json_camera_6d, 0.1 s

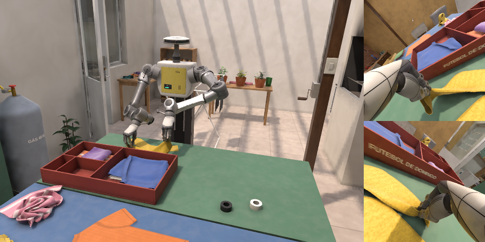R -355 171 1780, -5 95 30, -63 20 -75, 0, tips 17 40 136, 26 53 135, 6 54 136, -11 51 131. L -106 118 1646, -3 97 26, 9 -25 96, 0, tips 17 -44 134, 25 -50 134, 9 -55 137, -12 -52 131. Base. Camera 1595, 2 -94 -34
{"right": {"position": [-0.355, 0.171, 1.780], "rotation": [0.776, 0.227, -0.589, -0.629, 0.204, -0.750], "gripper": 0.000, "thumb": [0.017, 0.040, 0.136], "index": [0.026, 0.053, 0.135], "middle": [0.006, 0.054, 0.136], "ring": [-0.011, 0.051, 0.131]}, "left": {"position": [-0.106, 0.118, 1.646], "rotation": [-0.995, -0.049, 0.084, 0.094, -0.255, 0.962], "gripper": 0.000, "thumb": [0.017, -0.044, 0.134], "index": [0.025, -0.050, 0.134], "middle": [0.009, -0.055, 0.137], "ring": [-0.012, -0.052, 0.131]}, "base": [0.000, 0.000, 0.000]}

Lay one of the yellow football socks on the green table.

{"right": {"position": [-0.357, 0.160, 1.778], "rotation": [0.776, 0.227, -0.589, -0.629, 0.204, -0.750], "gripper": 0.000, "thumb": [0.022, 0.079, 0.117], "index": [0.019, 0.032, 0.125], "middle": [0.006, 0.042, 0.130], "ring": [-0.011, 0.052, 0.132]}, "left": {"position": [-0.106, 0.118, 1.646], "rotation": [-0.995, -0.049, 0.084, 0.094, -0.254, 0.963], "gripper": 0.000, "thumb": [0.022, -0.078, 0.118], "index": [0.019, -0.033, 0.125], "middle": [0.005, -0.041, 0.129], "ring": [-0.012, -0.052, 0.132]}, "base": [0.000, 0.000, 0.000]}
